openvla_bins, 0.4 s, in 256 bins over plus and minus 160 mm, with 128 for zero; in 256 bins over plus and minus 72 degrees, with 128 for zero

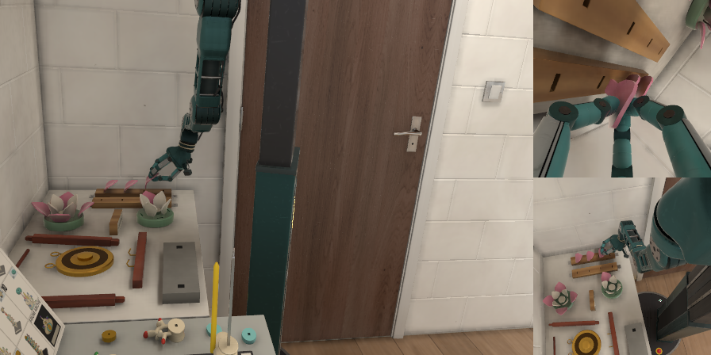R -415 -7 1802, -81 58 3, -55 -74 -39, 0, tips 0 -12 151, 6 3 151, -5 3 151. Base. Camera 699, 7 -94 -33

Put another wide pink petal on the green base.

168 129 74 130 116 122 74 128 128 128 128 128 128 128 128 128 128 128 128
